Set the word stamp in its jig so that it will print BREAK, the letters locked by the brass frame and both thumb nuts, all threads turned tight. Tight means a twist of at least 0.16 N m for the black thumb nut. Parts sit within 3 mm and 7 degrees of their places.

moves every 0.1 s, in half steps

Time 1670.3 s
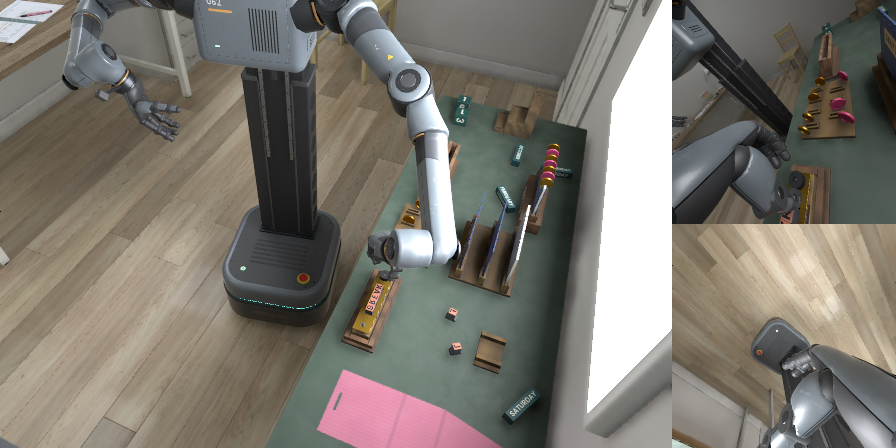C548 R394695516591540492464589527096t517487622i529606623m506607625r482607621e334652598 L534726428502600500533499406041t517482624i526424625m506424625r487460566e541643480

L505450505488432501500t500504500
L508458506484416502500e585458565
L506468507482410504500e581456574
L506478507489408507500e566464575
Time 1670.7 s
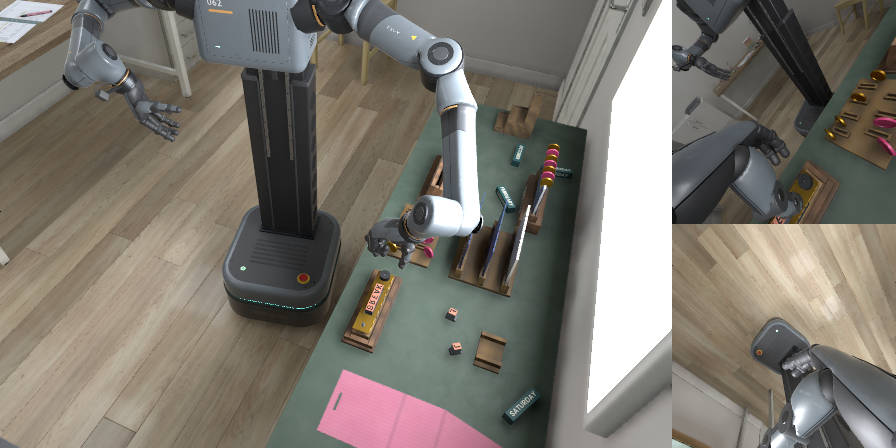C548 R395695516591540492464589527096t517487622i529606623m506607625r482607621e334652598 L535717429505599490579490440049t517486624i527420625m506420625r487460566e558634493

L505486505494412510500e550468566
L504494501496428509500
L504498501498448509500
L502502502499474504500
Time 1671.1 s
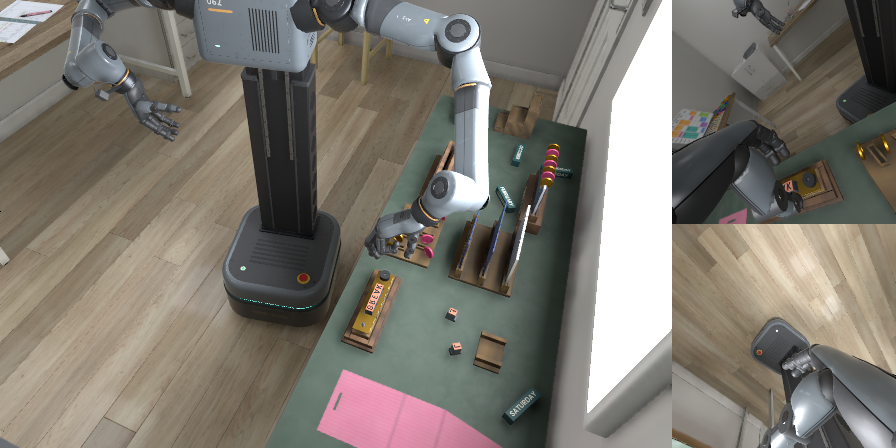C548 R395695516591540492464589527096t517487622i529606623m506607625r482607621e334652598 L535715430505599489599494491050t517486624i527420625m506420625r487460566e566628505

hold
hold
L500500500500500500500
hold
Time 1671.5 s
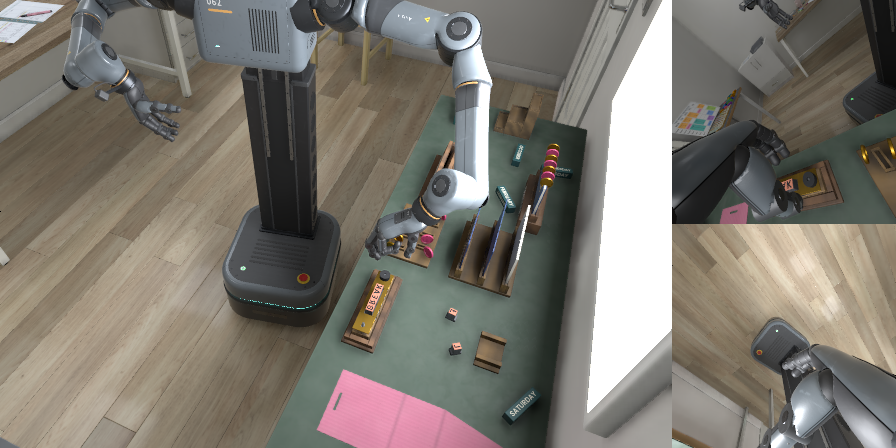C548 R394695516591540492464589527096t517487622i529606623m506607625r482607621e334652598 L535715430505599489600494494050t517486624i527420625m506420625r487460566e566628506

B504500500
B511500500
B519500500
B526500500
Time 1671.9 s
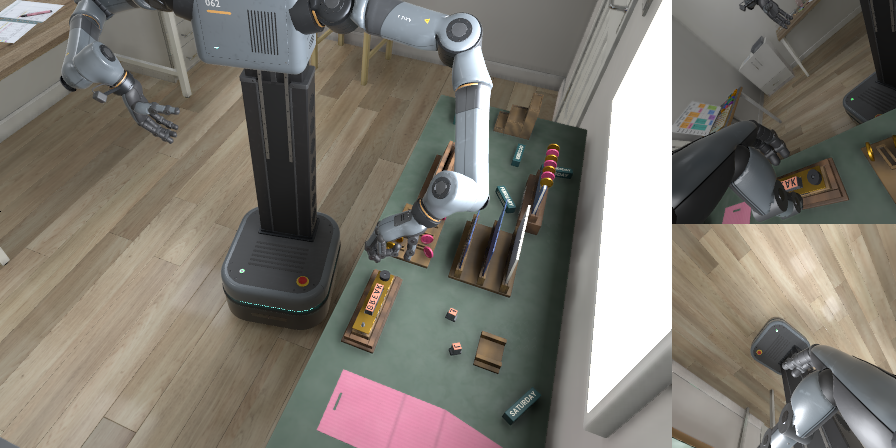C548 R394694513591540492464589527096t517487622i529606623m506607625r482607621e333652594 L535715426505599489600494494050t517486624i527420625m506420625r487460566e565628501

B533500500
B540500500
B547500500
B552500500
